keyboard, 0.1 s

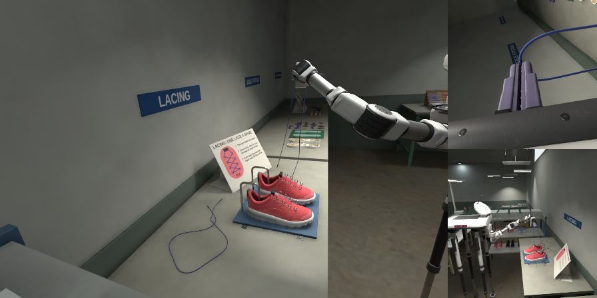R 382 57 1201, 25 19 95, -5 98 -18, 2. Base. Camera 639, -3 32 95, 100 9 0

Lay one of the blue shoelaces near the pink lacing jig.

> d10 f8 w15 k1 q2 x2
